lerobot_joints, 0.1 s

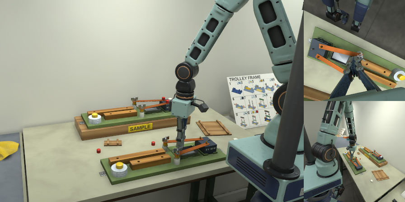R joints -31 22 4 133 -4 25 -2, 317 200 92, 1 1 -100, -64 77 0, 0. Torso joints 375. Base. Camera -541 729 627, 85 -40 -35, -41 -91 4
{"j1.pos": -30.8, "j2.pos": 21.6, "j3.pos": 4.4, "j4.pos": 132.6, "j5.pos": -3.6, "j6.pos": 25.4, "j7.pos": -2.0, "grip.pos": 0, "t1.pos": 374.9, "forward.pos": 0.0, "left.pos": 0.0, "turn_left.pos": 0.0}

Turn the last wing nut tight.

{"j1.pos": -32.1, "j2.pos": 19.7, "j3.pos": 4.3, "j4.pos": 136.3, "j5.pos": -3.8, "j6.pos": 24.0, "j7.pos": -0.5, "grip.pos": 0, "t1.pos": 374.9, "forward.pos": 0.2, "left.pos": 0.0, "turn_left.pos": 0.0}
